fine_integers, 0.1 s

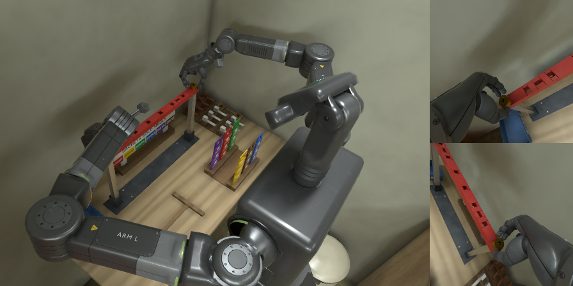R 543 -353 313, -1 -1 -100, 86 52 -2, 31, tips 15 24 124, 23 70 126, 6 69 125, -10 41 66, -21 40 59. L 540 80 315, 0 0 -100, -100 -2 0, 31, tips 15 -24 124, 24 -69 125, 6 -70 125, -10 -39 65, -21 -39 58. Base. Camera -45 472 1127, 32 -59 -74, -80 -59 11
54299,-35312,31343,-15444,-27322,247,3064,1490,2383,12434,2343,6964,12585,579,6930,12534,-1001,4061,6555,-2147,3990,5866,53994,8042,31456,22424,-21995,-38,3077,1513,-2392,12427,2394,-6924,12539,597,-7013,12548,-974,-3939,6464,-2119,-3854,5843,0,0,0

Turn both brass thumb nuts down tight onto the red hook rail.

54332,-35268,31420,-9662,-29873,240,3104,1506,2392,12435,2336,7043,12587,577,6906,12531,-1004,4070,6574,-2112,3929,5932,54041,8015,31449,26373,-17050,-61,3079,1526,-2379,12429,2392,-6909,12537,595,-6983,12551,-972,-3969,6586,-2104,-3910,5895,13,-7,0
